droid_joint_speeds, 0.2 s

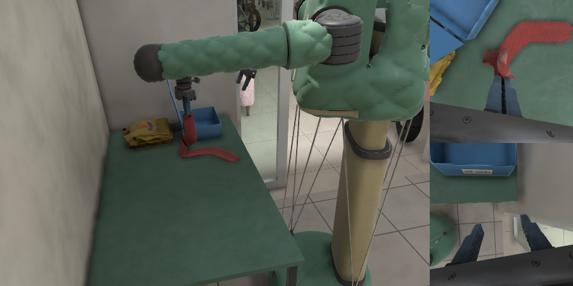R joints -35 32 30 142 38 -90 -21, 398 -511 222, 38 -7 -92, 44 -87 24, 60. L joints 88 10 -111 100 84 -70 -46, 636 -174 223, 0 0 -100, -67 74 0, 3. Torso joints 872. Base. Camera 303 1301 923, 12 -86 -50, -99 -10 -7

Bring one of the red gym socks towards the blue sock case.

[0.00, 0.00, -0.01, 0.00, -0.01, 0.00, 0.00, 0.45, -0.05, -0.01, 0.02, -0.01, -0.04, -0.02, 0.64, 1.00, 0.003, 0.000, 0.000, 0.00]
